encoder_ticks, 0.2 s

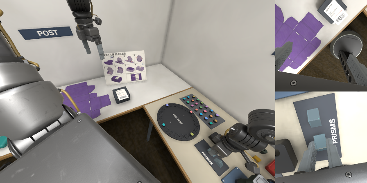R joints 95 27 -111 114 -71 -4 -67, 458 -188 905, 0 0 -100, -89 46 0, 21. L joints -3 142 2 102 -73 50 112, 372 529 1268, 0 0 -100, 0 -100 0, 110. Torso joints 765. Base. Head 37 44. Camera 117 50 1465, 57 43 -69, 60 -80 0
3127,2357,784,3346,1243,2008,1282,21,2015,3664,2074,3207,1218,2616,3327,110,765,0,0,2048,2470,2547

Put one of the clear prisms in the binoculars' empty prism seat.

3220,2409,755,3428,1253,2061,1308,0,2016,3665,2074,3208,1217,2617,3327,110,764,0,0,2048,2470,2547
